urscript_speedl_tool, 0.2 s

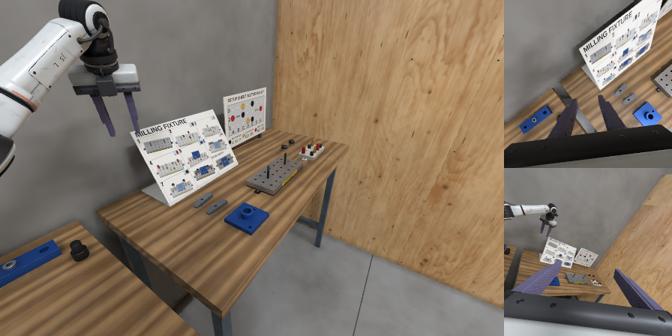R 255 3 115, -34 7 94, 84 -42 34, 128. L -350 188 576, -14 94 31, 91 0 41, 50. Base. Head 28 28. Camera 1397, 0 47 88, 100 0 0

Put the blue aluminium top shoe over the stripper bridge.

speedl(in_tool([0.000, 0.000, 0.000, 0.00, 0.00, 0.00]), a=5) # right
rq_move(0) # right
speedl(in_tool([-0.001, 0.003, 0.001, 0.00, 0.00, 0.00]), a=5) # left
rq_move(156) # left
set_base([0.113, 0.004, 0.19])
set_head([0.00, 0.00])
